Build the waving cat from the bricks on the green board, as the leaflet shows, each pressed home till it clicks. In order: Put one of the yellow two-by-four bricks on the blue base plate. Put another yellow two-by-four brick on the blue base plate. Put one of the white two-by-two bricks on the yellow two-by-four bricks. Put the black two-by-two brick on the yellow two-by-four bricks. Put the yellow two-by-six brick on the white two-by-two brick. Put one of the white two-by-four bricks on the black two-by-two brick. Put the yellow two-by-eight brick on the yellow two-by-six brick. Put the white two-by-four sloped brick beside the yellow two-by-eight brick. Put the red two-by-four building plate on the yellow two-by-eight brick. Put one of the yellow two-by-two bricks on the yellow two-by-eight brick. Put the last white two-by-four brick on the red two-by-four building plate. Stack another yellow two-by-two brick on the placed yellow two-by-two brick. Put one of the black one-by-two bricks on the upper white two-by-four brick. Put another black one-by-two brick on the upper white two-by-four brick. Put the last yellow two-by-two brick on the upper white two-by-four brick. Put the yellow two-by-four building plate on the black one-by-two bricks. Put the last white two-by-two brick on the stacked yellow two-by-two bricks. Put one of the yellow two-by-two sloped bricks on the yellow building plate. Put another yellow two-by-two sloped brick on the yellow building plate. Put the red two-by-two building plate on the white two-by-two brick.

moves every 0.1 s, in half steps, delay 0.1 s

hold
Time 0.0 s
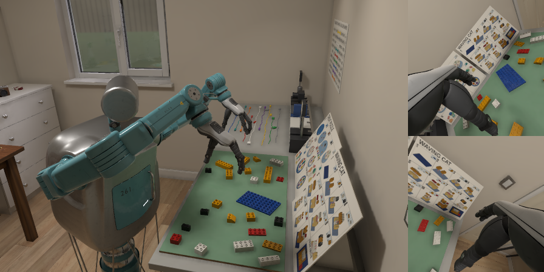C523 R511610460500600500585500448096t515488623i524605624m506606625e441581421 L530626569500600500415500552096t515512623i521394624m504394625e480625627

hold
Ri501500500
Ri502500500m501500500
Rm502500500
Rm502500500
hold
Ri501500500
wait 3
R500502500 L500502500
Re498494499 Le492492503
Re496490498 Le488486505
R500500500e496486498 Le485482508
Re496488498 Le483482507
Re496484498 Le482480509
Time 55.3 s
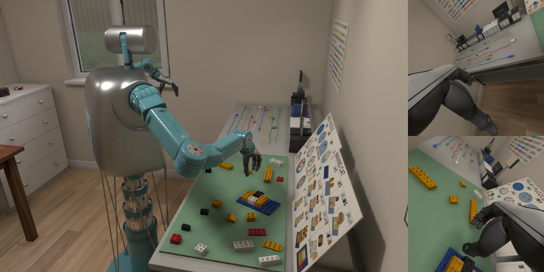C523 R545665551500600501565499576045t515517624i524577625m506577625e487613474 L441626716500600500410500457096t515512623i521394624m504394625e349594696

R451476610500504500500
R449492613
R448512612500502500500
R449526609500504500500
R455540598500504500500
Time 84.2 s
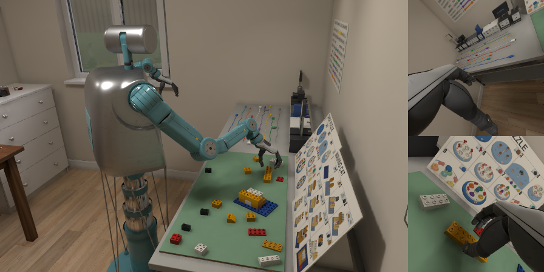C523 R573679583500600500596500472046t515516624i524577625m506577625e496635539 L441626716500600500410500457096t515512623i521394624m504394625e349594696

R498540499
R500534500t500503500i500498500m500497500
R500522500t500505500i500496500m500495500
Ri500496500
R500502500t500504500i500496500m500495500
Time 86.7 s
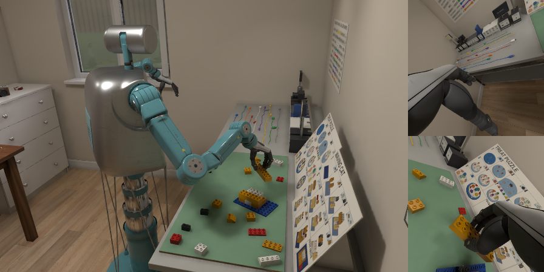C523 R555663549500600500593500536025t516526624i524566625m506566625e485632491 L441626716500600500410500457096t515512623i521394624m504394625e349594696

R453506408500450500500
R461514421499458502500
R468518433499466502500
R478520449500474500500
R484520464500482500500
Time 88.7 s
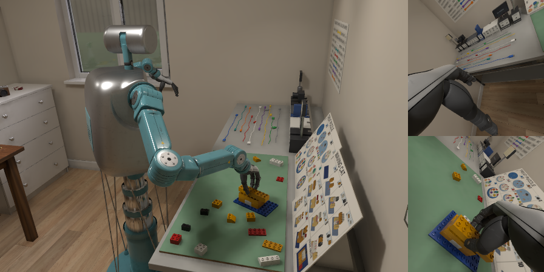C523 R542674523509600496567497574025t516526624i524566625m506566625e466615465 L441626716500600500410500457096t515512623i521394624m504394625e349594696

R500506500
R500508500
R500510500
R500514500
R500522500
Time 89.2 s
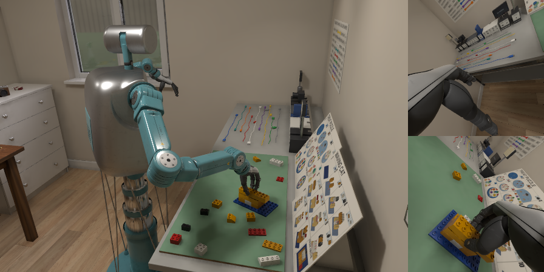C523 R542675523510599496567496574025t516525624i524566625m506566625e466616465 L441626716500600500410500457096t515512623i521394624m504394625e349594696

R499530497499500502500
R499530497
hold
R497516496
R497506496
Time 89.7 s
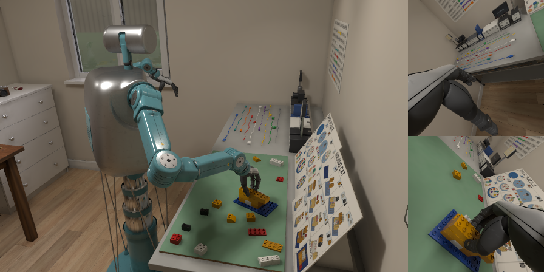C523 R543676524510599496567496574025t515524624i524565624m506565624e466617466 L440626716500600500410500457096t515512623i521394624m504394625e349594696

R498506499
R498506499
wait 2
R498504499t502521495i499492498m500490497
R498500499t500507499i500497499m500497499
Rt500499500i500501500m500501500
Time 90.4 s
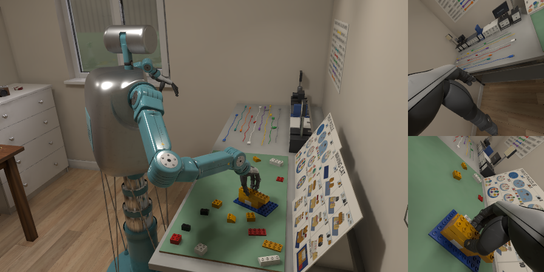C523 R543676523510599495567497574026t516524624i524566625m507566625e466616465 L441626716500600500410500457096t515512623i521394624m504394625e349594696

R498498499t500499500i500501500
R498488499t500498500i500501500m500501500
R498474499t500498500i500502500m500502500
R498470499t500495500i500505500m500506500
R490476497501500503500t500497500i500506500m500506500
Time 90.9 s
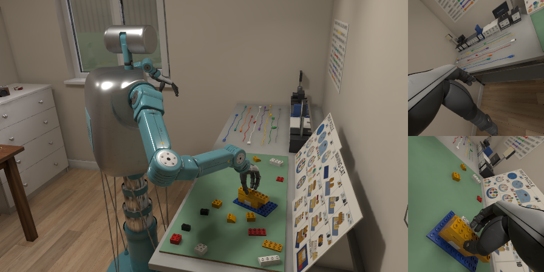C523 R542672523509599495567497574032t515521624i524568625m506568625e466615464 L441626716500600500410500457096t515512623i521394624m504394625e349594696

R476488495503500508500i500505500m500505500
R461496492505500512500
R460500492505500512500
R467504495504500511500
R481512498
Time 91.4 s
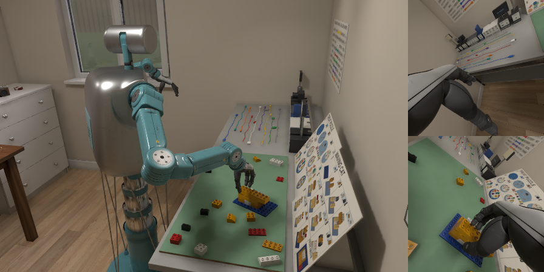C523 R534670522501600499567500574040t515519624i524574625m506574625e461612462 L441626716500600500410500457096t515512623i521394624m504394625e349594696

R494518499501500503500
R500522500
R500524500
R499530497i500502501m500502501
R497536496
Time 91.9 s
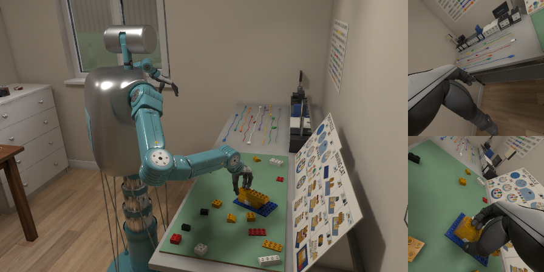C523 R533673522501600500567499574039t515518624i524573624m507572624e461613462 L440626716500600500410500457096t515512623i521394624m504394625e349594696

R496534494i500504501m500504502
R496530494i500505502m500506503
R497516492495502506500i500506502m500507503
R497498492i500507502m500508503
R498486495i500507501m499508502
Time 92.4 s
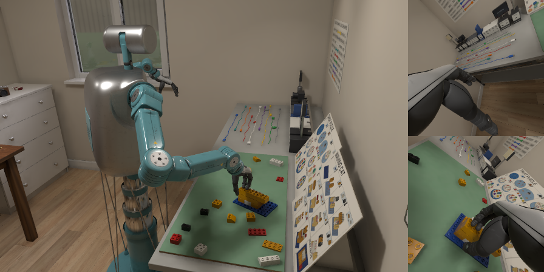C523 R533673522501600502567498574039t515518624i524573625m507573625e460613462 L440626716500600500410500457096t515512623i521394624m504394625e349594696

R504474495i500504501
R519476485i501500500m500502500
R533486469i500497499m500497499
R541498462
R540504464m500497499
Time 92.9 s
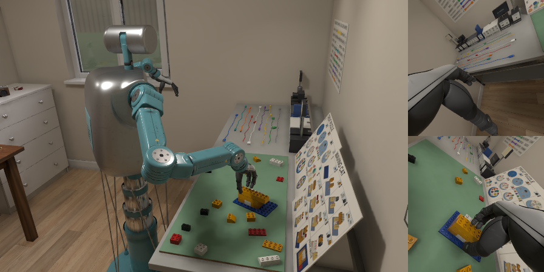C523 R537669518500600500568500574043t515518624i524576625m506577626e462610461 L441626716500600500410500457096t515512623i521394624m504394625e349594696

R527512477i500499500
R511520492
R501528498
R498530499
R498528499
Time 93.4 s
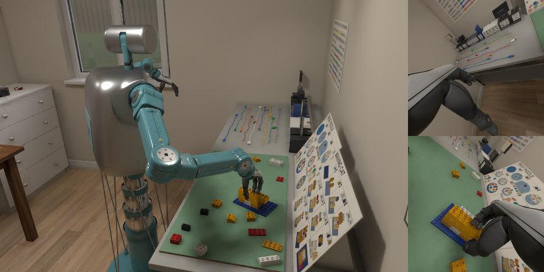C523 R542673514500600500567500574041t515518624i524574625m506574624e465610462 L441626716500600500410500457096t515512623i521394624m504394625e349594696

R496534498
R495534496i500502501
R494532495i500504501m501504502
R495516493i500505502m501506503
R495500493i500506502
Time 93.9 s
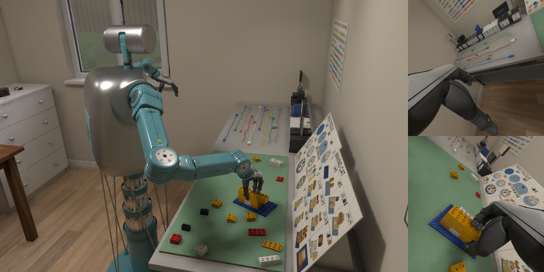C523 R542673514503600502567497574038t515519624i524572624m506571623e465612462 L440626716500600500410500457096t515512623i521394624m504394625e349594696

R495490496m500506503
R498482499
Ri500501500
Ri500498499m500498499
hold
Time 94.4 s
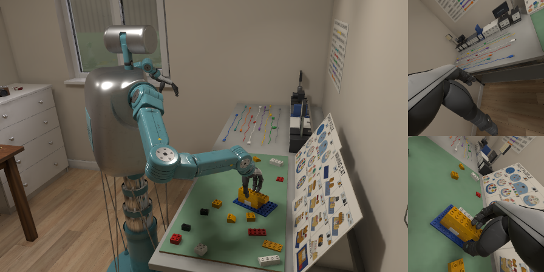C523 R542671514500600500568500574044t515519624i524577626m506578627e465610462 L441626716500600500410500457096t515512623i521394624m504394625e349594696

R500498500
Rm500499499
hold
R494502504
R486502511500498500500
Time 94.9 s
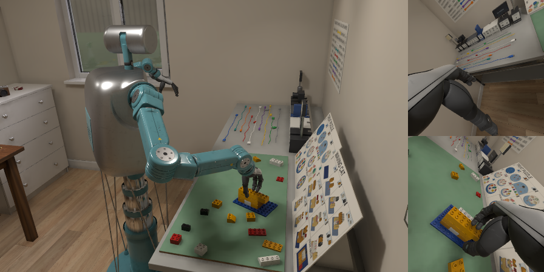C523 R541670514500600500568500574041t515518624i524575625m506575625e465610461 L441626716500600500410500457096t515512623i521394624m504394625e349594696

R474500521
R464500529
R463500531500498500500
R470502525
R481506515
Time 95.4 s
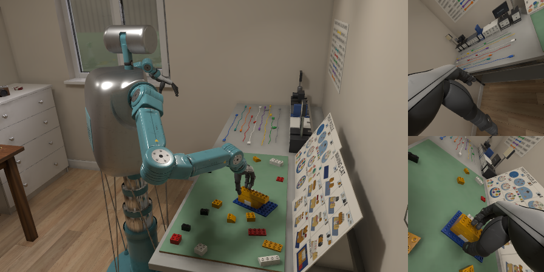C523 R534670520500600499566500575041t515518624i524575625m506575625e461611461 L441626716500600500410500457096t515512623i521394624m504394625e349594696

R490516506
R496520503
R500522500
R499528497
R497534496m500503503
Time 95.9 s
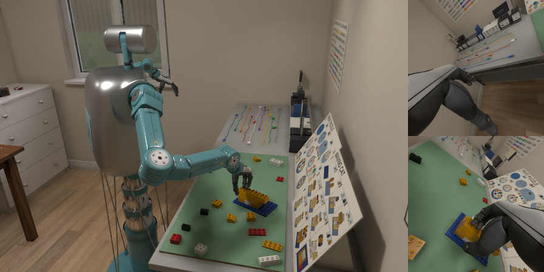C523 R533673522502600500566499575040t515518624i524575625m506572622e460612462 L441626716500600500410500457096t515512623i521394624m504394625e349594696

R496534494
R495534493m500507505
R495524491m500509506
R494506490i501504501m500510507
R495492493m500511507
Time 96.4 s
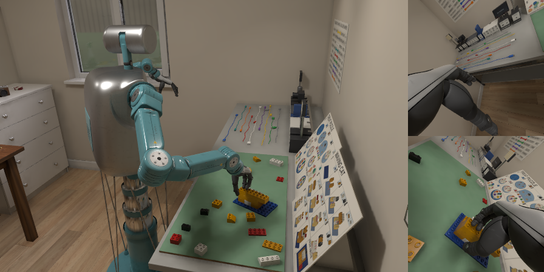C523 R533673522503600501566497575038t515519624i523574625m506570622e460613462 L440626716500600500410500457096t515512623i521394624m504394625e349594696

R498484495i500501500m500511506
R510482489i500499500
R527484477m500498498
R539492466m500494497
R545500462m500494497
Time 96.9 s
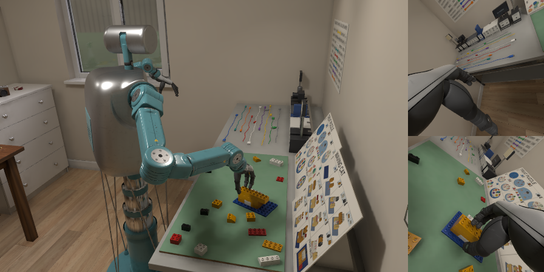C523 R536669518500600500566500575043t515519624i524575625m506579628e461610461 L441626716500600500410500457096t515512623i521394624m504394625e349594696

R535510468
R517516484
R504522497
R499526502e505502503
R500528500
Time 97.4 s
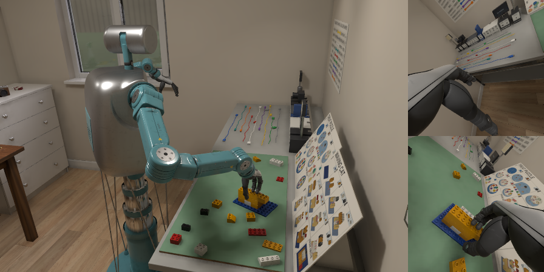C523 R541673513500600500566500575041t515518624i524575625m506575625e465610462 L441626716500600500410500457096t515512623i521394624m504394625e349594696

R497530496
R495534496
Ri500504501m500504501
R495522493m500505501
R495506493i500506502m500507502
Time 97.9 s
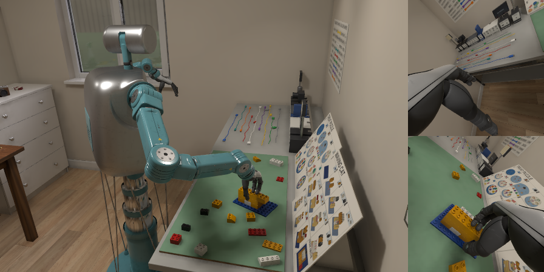C523 R542673514502600502566497575038t515518624i524571624m506571624e465610462 L440626716500600500410500457096t515512623i521394624m504394625e349594696

R496492494
R497482496i500504501m500505501
R500480500i500501500m500503501
Ri500499500m500499500
Ri500498499m500497499
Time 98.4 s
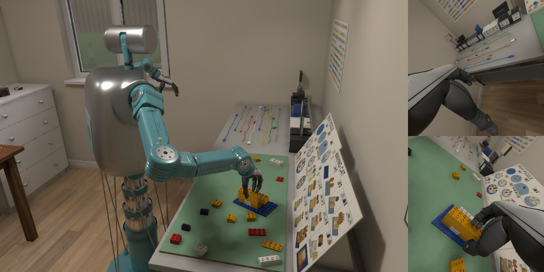C523 R541670513500600500566500575044t515519624i524577626m506578626e465608461 L441626716500600500410500457096t515512623i521394624m504394625e349594696

Rm500497499
Ri500499500
R501498498t500497500i500503500m500503500
R502490487500504500500t500491500i500509500m500509500
R501482470500510500500t500486500i500514500m500514500
